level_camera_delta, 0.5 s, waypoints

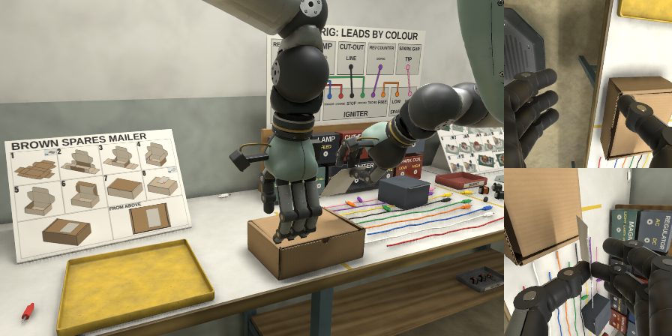R 223 199 746, -32 64 69, -28 -77 58, 0, tips 0 -5 143, 23 23 147, 0 8 143, -23 23 146. L 44 224 539, -9 98 19, -40 -21 89, 60, tips 0 39 145, 23 -38 147, 0 -38 146, -23 -38 147. Base. Camera 416, 0 25 97, 100 1 0

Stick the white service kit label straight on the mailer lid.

R415549523500500500500t500509495i500500500m500488495r500500500 L475504602499500499501t500499500i500500500m500500500r500500500 B500500500
